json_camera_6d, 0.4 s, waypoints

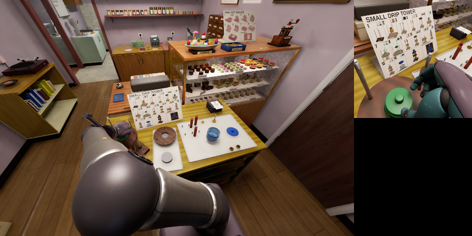R -314 76 661, -37 41 83, 63 -55 55, 22, tips 15 21 124, 15 72 125, 6 44 74, -10 40 66, -22 39 59. Base. Camera 774, 0 -72 -70
{"arm": {"position": [-0.314, 0.076, 0.661], "rotation": [-0.685, -0.727, 0.052, 0.627, -0.551, 0.552], "gripper": 0.022, "thumb": [0.015, 0.021, 0.124], "index": [0.015, 0.072, 0.125], "middle": [0.006, 0.044, 0.074], "ring": [-0.010, 0.040, 0.066], "little": [-0.022, 0.039, 0.059]}, "base": [0.000, 0.000, 0.000]}

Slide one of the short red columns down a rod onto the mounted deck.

{"arm": {"position": [-0.210, 0.083, 0.627], "rotation": [-0.669, -0.719, 0.188, 0.692, -0.510, 0.511], "gripper": 0.021, "thumb": [0.015, 0.021, 0.124], "index": [0.015, 0.072, 0.125], "middle": [0.006, 0.043, 0.074], "ring": [-0.010, 0.041, 0.065], "little": [-0.022, 0.039, 0.059]}, "base": [0.000, 0.000, 0.000]}
